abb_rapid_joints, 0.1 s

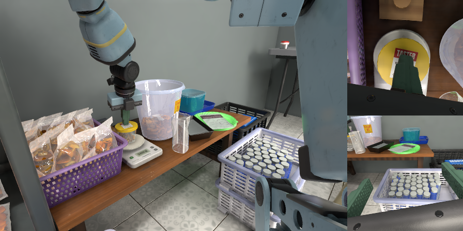R joints 3 26 14 110 121 -64 68, 345 -256 145, 49 87 -7, 86 -47 18, 110. L joints 66 105 -78 108 66 -30 -111, 312 626 116, 19 17 -97, 70 -72 1, 0. Torso joints 193. Base. Camera -322 322 410, 91 17 -37, 18 -98 0
T_ROB_R: MoveAbsJ [3.1,25.9,14.0,109.8,121.5,-63.8,67.7], vmax, fine, tool0;
T_ROB_R: g_MoveTo 110.0;
T_ROB_L: MoveAbsJ [66.1,104.6,-78.5,107.9,66.1,-29.5,-111.4], vmax, fine, tool0;
T_ROB_L: g_MoveTo 0.0;
Set_torso [193.5];
Set_base [0.0,0.0,0.0];

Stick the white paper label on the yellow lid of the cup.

T_ROB_L: MoveAbsJ [66.0,105.4,-78.0,108.7,66.8,-29.8,-111.9], vmax, fine, tool0;
T_ROB_L: g_MoveTo 0.9;
Set_base [0.1,0.1,0.0];
